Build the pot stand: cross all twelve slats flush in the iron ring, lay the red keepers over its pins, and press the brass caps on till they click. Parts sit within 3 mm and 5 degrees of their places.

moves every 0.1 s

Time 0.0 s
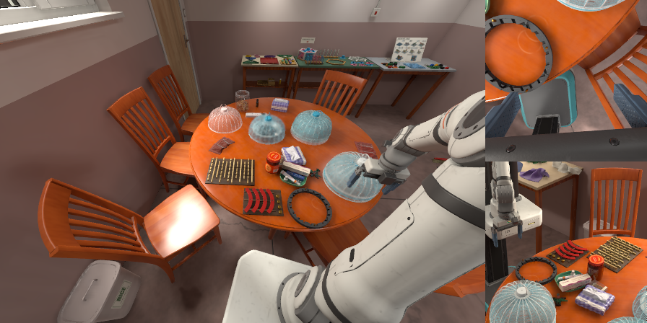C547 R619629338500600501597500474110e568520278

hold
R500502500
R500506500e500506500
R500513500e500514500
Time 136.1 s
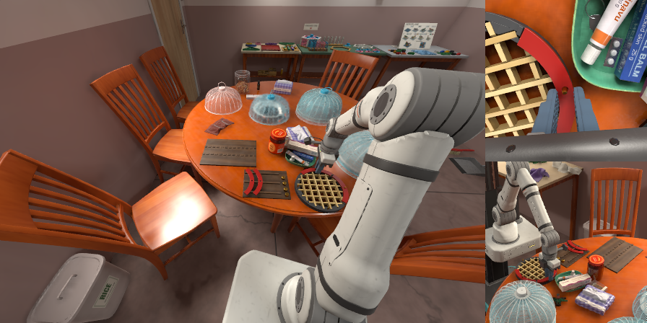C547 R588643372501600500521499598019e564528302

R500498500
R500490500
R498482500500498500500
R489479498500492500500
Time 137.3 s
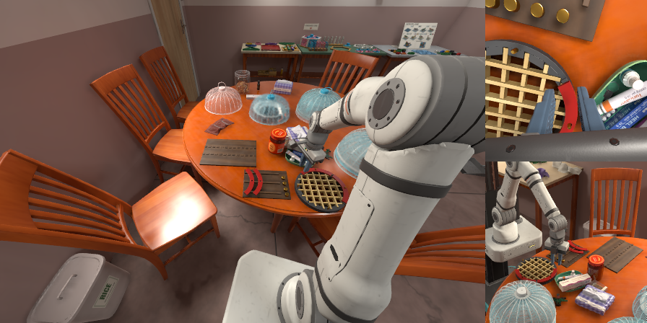C547 R567634367501600501468499595026e554522292

R473500494500480500500
R473500494499480500500
R473499494500480501500
R473500494500480501500
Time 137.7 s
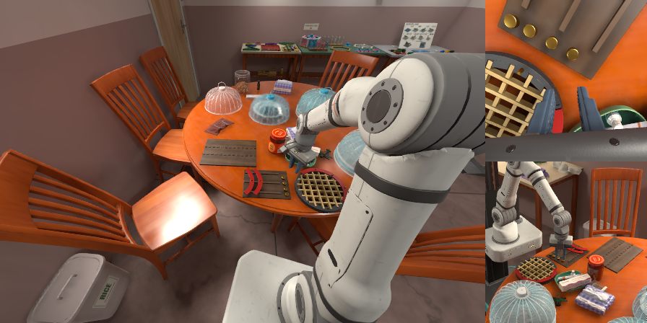C547 R556634365501600501442500582026e550521289

R473500494500480500500
R473500494500480500500
R473499493500480500500
R473499494500480501500
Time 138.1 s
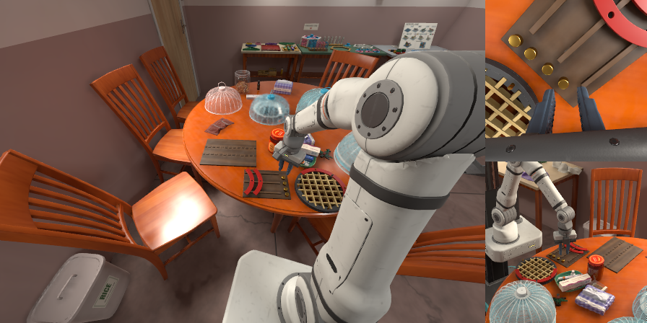C547 R545634362501600501421500562026e547520287

R473500494500480501500
R473500494500480500500
R473500494500480500500
R473501494500480500500
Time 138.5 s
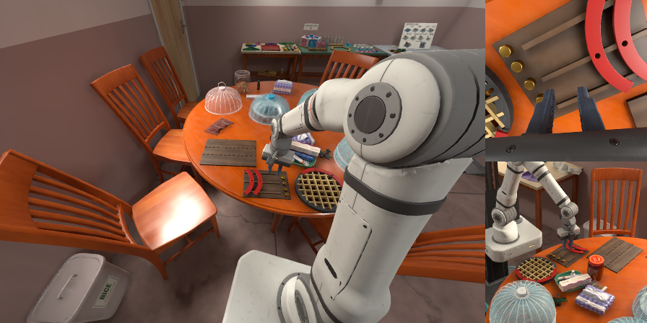C547 R535634360501600501408500540026e543520285

R474502494499481501500
R475504494499482501500
R477508495500483500500
R484511496500488500500
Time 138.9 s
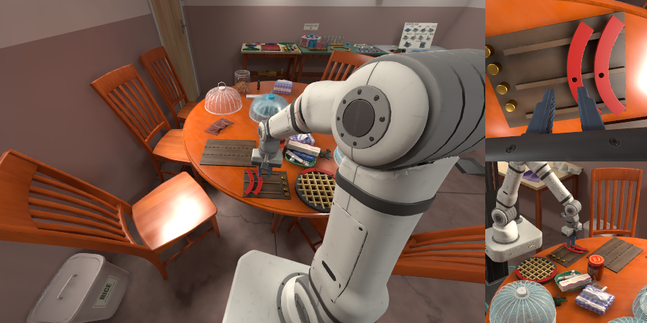C547 R523636357500600501401500510026e540520286

R491511498500494501500
R497507499500498501500
hold
hold
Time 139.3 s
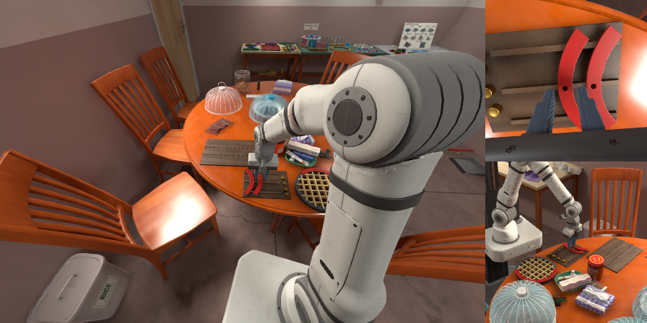C547 R521639356500600501400500505026e539521287

hold
R500504500
R500509500
R501512500
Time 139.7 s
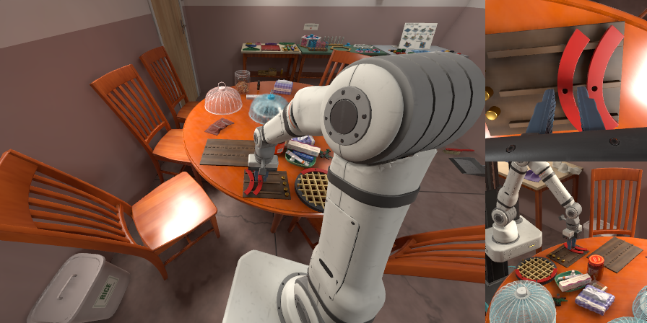C547 R521642356499600501400499505026e539521288

R501511500
R500508500
R500505500
R500502500
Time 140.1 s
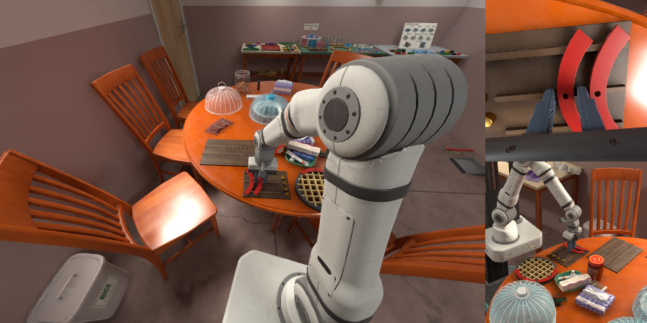C547 R521645356499600501400499505026e538522291

R500501500
R500500500500500500474
hold
hold
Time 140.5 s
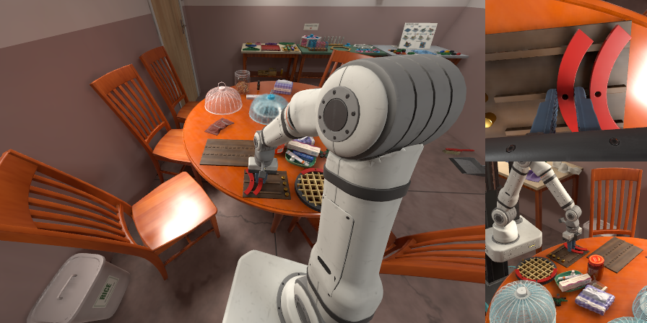C547 R521645357499600501400499505019e538522291

hold
hold
hold
R500492500500501500500
R501484500500503500500
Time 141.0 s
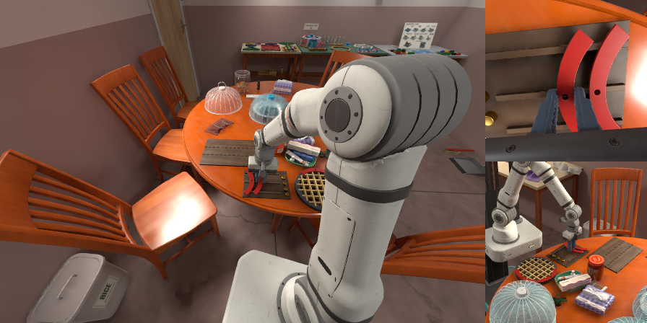C547 R521643356499600501400499506019e538522290

R504482499500509500500
R507485499500515500500
R509489498500519500500
R509492498500520499500
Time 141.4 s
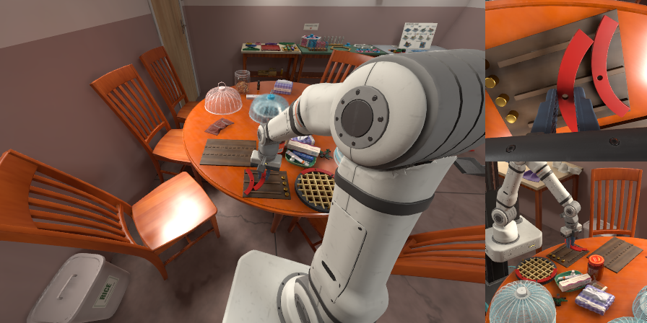C547 R524637356499600501404499527019e540520286

R509495498500520499500
R508496499500520500500
R509496498500519500500
R509497498500519500500
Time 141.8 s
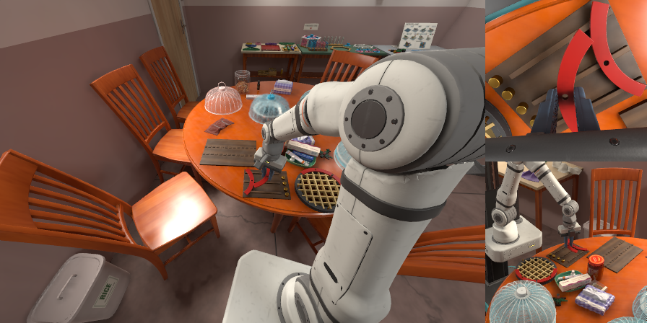C547 R527635355500600501415500553019e542519284

R508498498500519500500
R508498499500520500500
R509498498500520500500
R509498498499520500500
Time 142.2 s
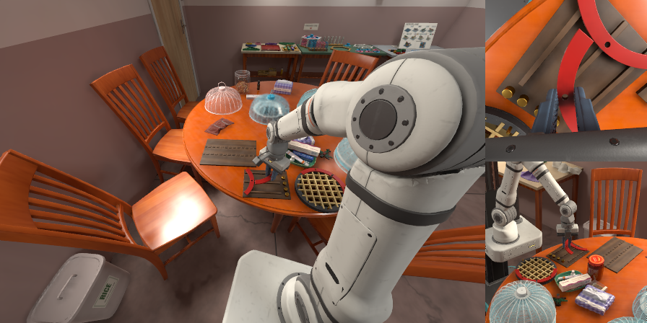C547 R531635355500600501434499575019e543519282

R509499498499519500500
R508499499500519499500
R508499498500519499500
R508499498500520500500
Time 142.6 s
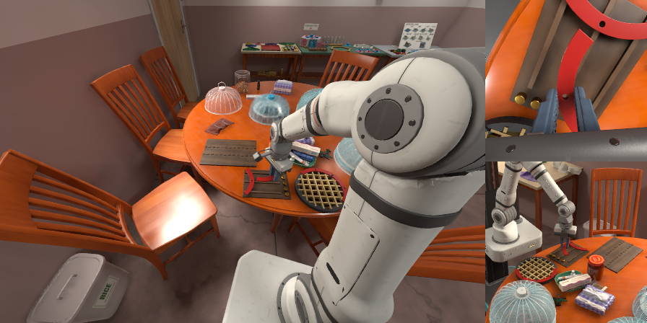C547 R534634354500600500457500590019e544518282

R509499498500520500500
R509499498500520500500
R509499498500519500500
R509500499500519500500
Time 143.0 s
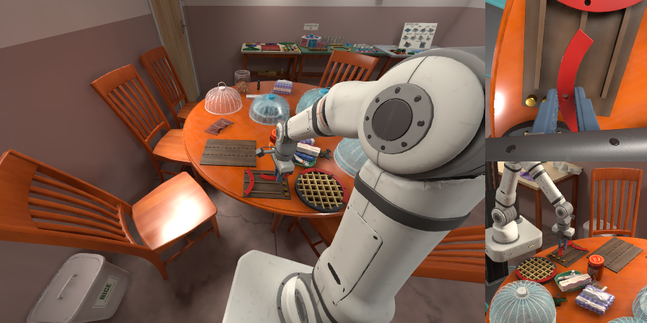C547 R538634353500600500484500599019e545518281

R508500499500519500500
R508500498500520500500
R508499498500520500500
R509500498500520500500
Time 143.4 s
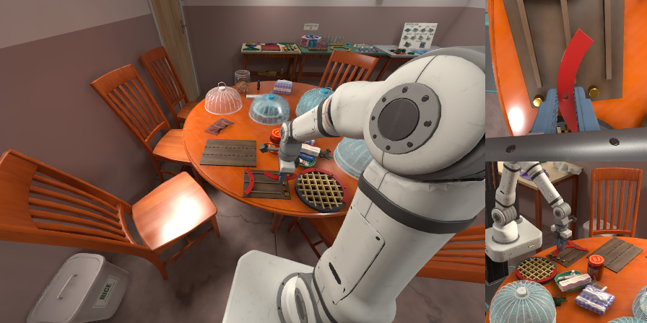C547 R541634353500600500509500600019e546518280

R509500499500519500500
R509500498500519500500
R508500498500519499500
R508500498500520499500
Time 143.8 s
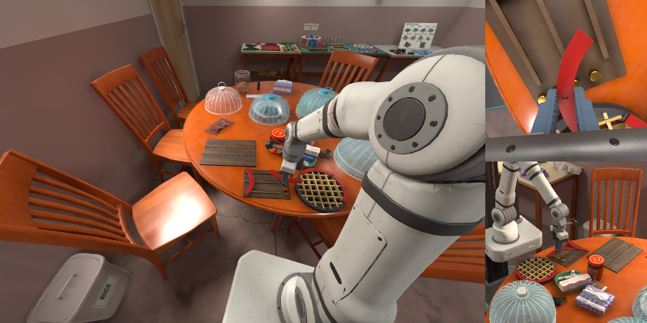C547 R545634352500600500536500593019e547518279

R509500499500520500500
R509499499500519500500
R509499498500519500500
R508500498500519500500
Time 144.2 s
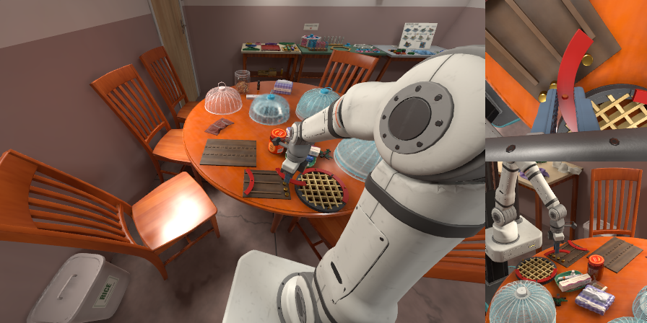C547 R549634351500600500564500577019e548518279

R508500498500520500500
R508500499500520500500
R509500499500520500500
R509500498500519500500
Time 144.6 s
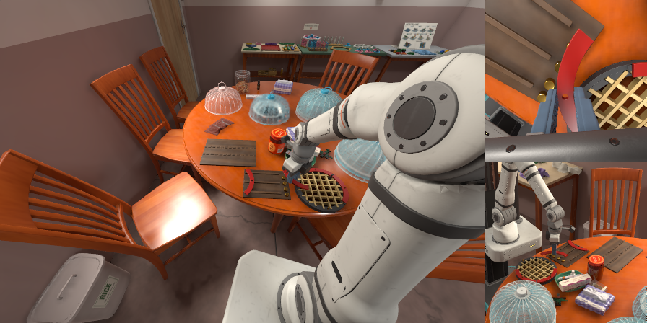C547 R552634351500600500583500556019e549518279

R509501498500519500500
R509501498500519500500
R509502499500520500500
R508502498500520499500
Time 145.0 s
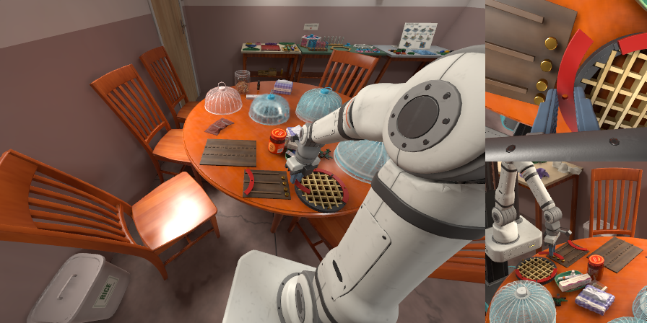C547 R556635350499600500595500530019e550518279

R508502498500519499500
R508503498500519500500
R508504498500518500500
R507506499500516500500
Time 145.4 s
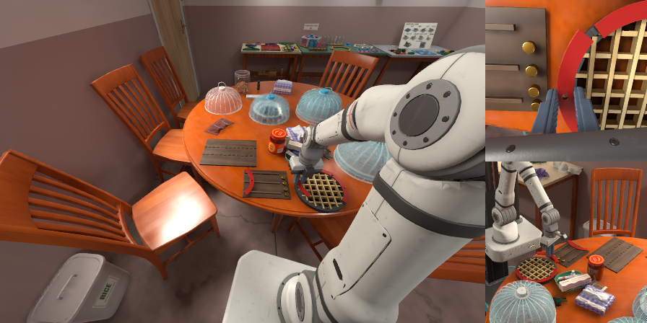C547 R559636350500600500600500504019e551518279

R505507499500511500500
R503508500500507500500
R501505500
hold
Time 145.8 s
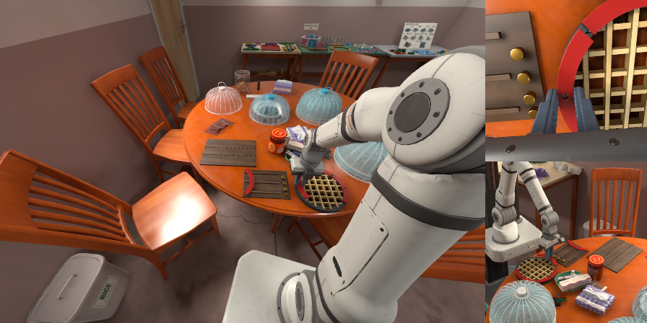C547 R560639350500600500600500495019e551518281

hold
R500501499
R501502499
R501504500
R500506500
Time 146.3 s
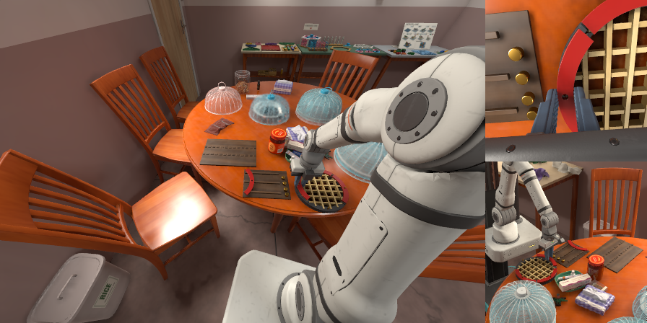C547 R561640349500600500600500496019e552518282

R500508500500499500500
R500508500
R500506500
R500504500
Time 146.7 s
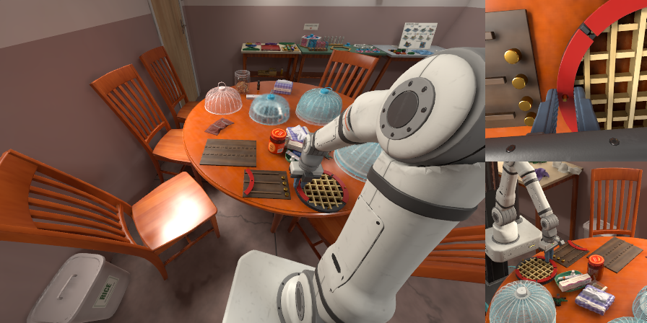C547 R561643349500600500600500497019e552519284

hold
hold
hold
R500499500500500500510
R500499500500500500507
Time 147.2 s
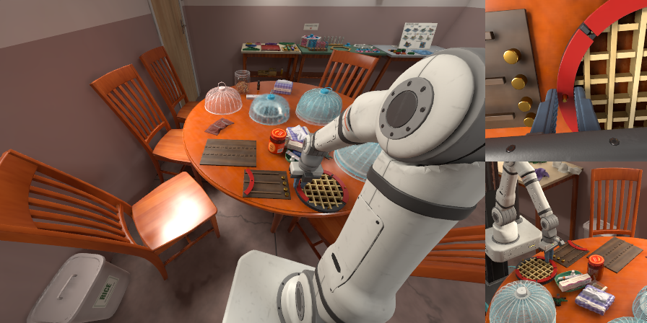C547 R561643349500600500600500497024e552519284

hold
R500498500
R500492500
R497485500
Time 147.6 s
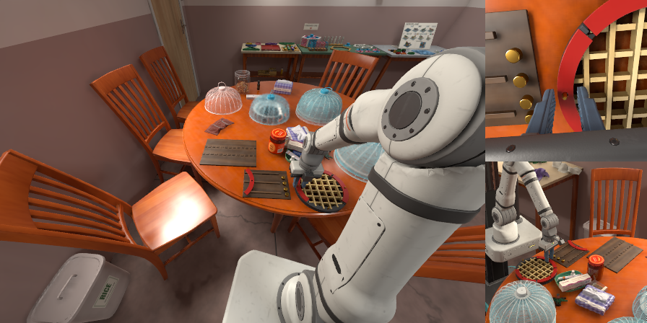C547 R561641349500600500600500496026e552519283

R484479502
R469479505
R457485507
R451494508500501500500
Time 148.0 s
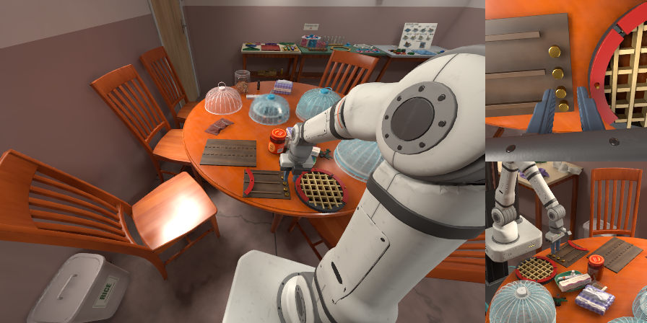C547 R547634351500600500600500496026e548518279

R448499509
R448500509
R448500508
R449501508
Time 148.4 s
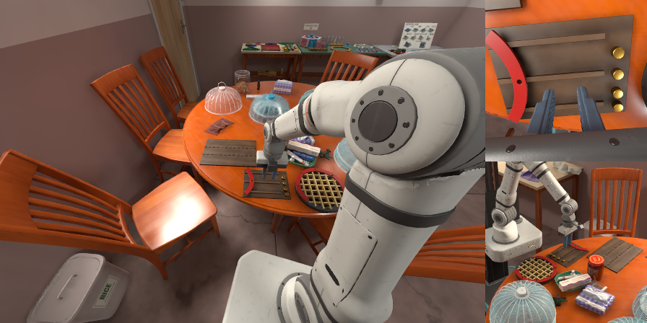C547 R525634355500600501600500496026e542519282

R454506508
R462510507
R475512504
R488511501
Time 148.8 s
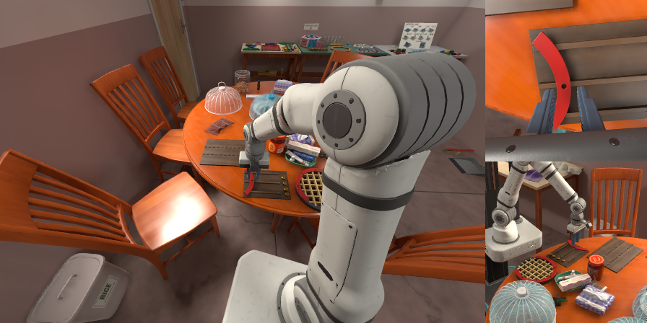C547 R512638357500600500600500496026e536521288

R497507500
hold
hold
R500504500
R500509500
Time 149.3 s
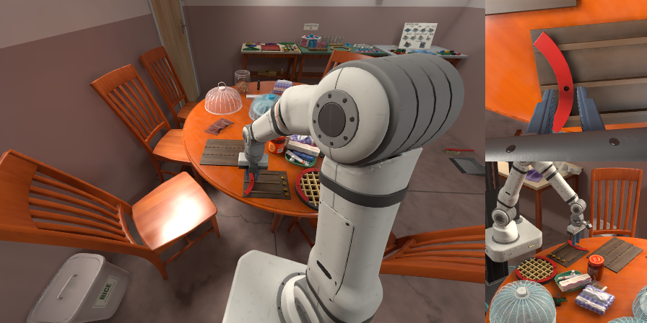C547 R511639357500600501600500496026e535522289

R500512500
R500511500
R500508500
R500505501
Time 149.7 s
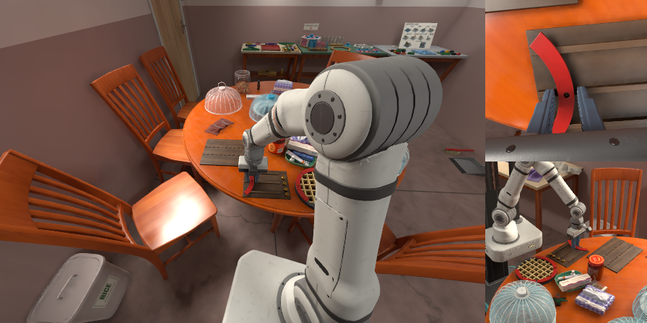C547 R511644357500600500600500496026e534523292

hold
hold
R500500499500500500474
hold
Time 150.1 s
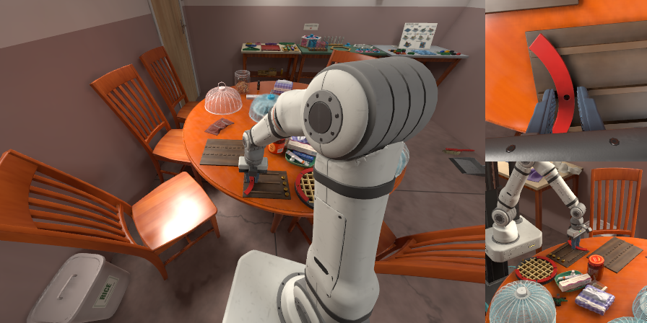C547 R511645357500600500600500496026e534523292

R500500500
hold
hold
hold
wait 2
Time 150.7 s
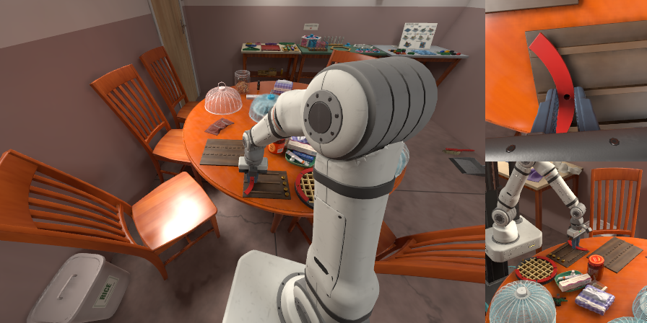C547 R511645357500600500600500496019e534523292

R501491499500501500500
R504481498500502500500
R513476494500508500500
R524478489500515500500
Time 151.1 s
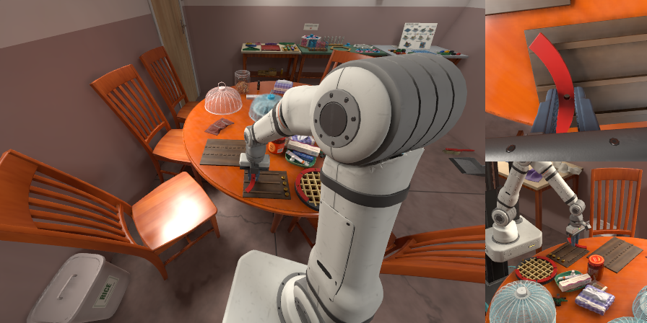C547 R514639356500600500600500491019e537521288

R530484486500519500500
R532490485500520500500
R531496486500520500500
R531499486500520500500
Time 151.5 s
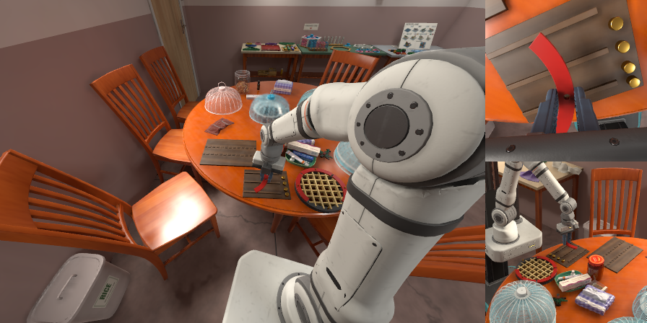C547 R526634350499600501593501464019e542518279

R531500485500519499500
R532500485499519499500
R532500485499520500500
R531500485500520500500
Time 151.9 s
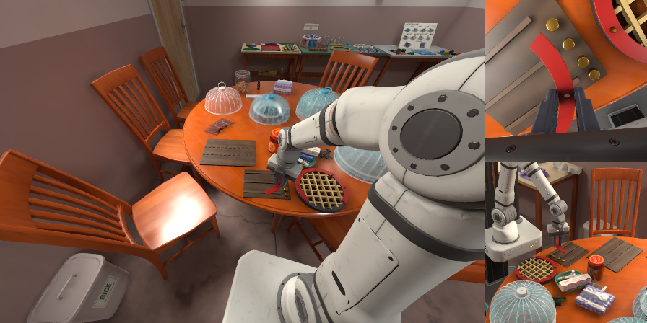C547 R540634344499600500579501439019e546516273

R531500485500520499500
R531499486500519499500
R532500486500520500500
R531499486500520500500
